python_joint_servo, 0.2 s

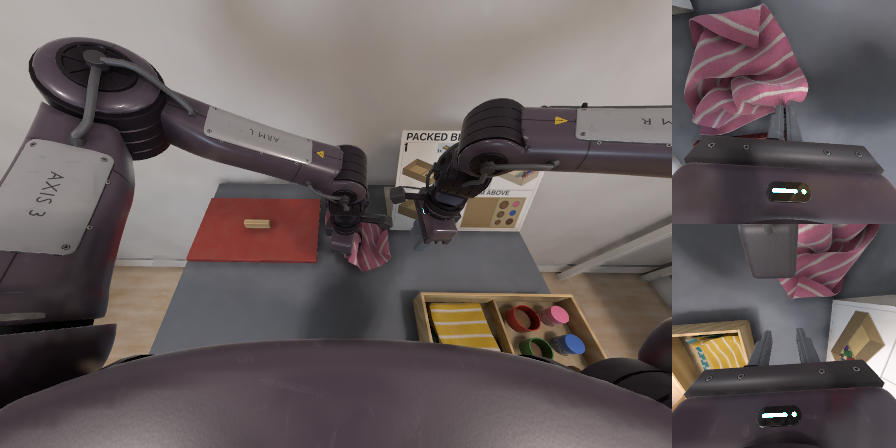R joints 121 50 -122 125 -71 12 72, 393 -195 162, 0 4 -100, 100 -1 0, 34. L joints 105 6 -118 100 -60 11 80, 408 -26 82, -1 -3 -100, -97 24 0, 2. Torso joints 725. Base. Head 0 56. Camera 126 -2 624, 56 0 -83, 0 -100 0
right.servo_j([2.115, 0.881, -2.129, 2.186, -1.238, 0.215, 1.254])
right.gripper.move(0.034)
left.servo_j([1.838, 0.098, -2.061, 1.748, -1.039, 0.185, 1.395])
left.gripper.move(0.002)
torso.move(0.725)
base.move(0.000, 0.000, 0.000)
head.move(0.001, 0.978)

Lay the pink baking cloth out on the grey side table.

left.servo_j([1.839, 0.099, -2.059, 1.750, -1.042, 0.188, 1.397])
left.gripper.move(0.003)
